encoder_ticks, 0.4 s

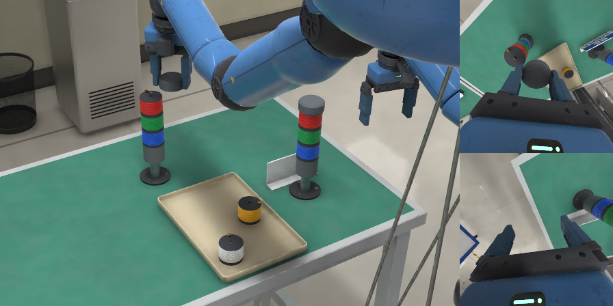R joints -10 17 96 0 -113 10, 522 -141 181, 0 0 -100, 0 100 0, 94. L joints 9 44 67 0 -111 141, 662 303 267, 0 0 -100, -51 -86 0, 54. Torso joints 785. Base. Camera -734 646 1045, 79 -27 -56, -32 -95 1
1938,2241,3144,2048,758,2158,94,2147,2547,2809,2051,789,3647,54,785,0,0,2048

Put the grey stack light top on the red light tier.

1939,2241,3145,2048,758,2157,94,2180,2629,2632,2046,889,3926,44,785,0,0,2048
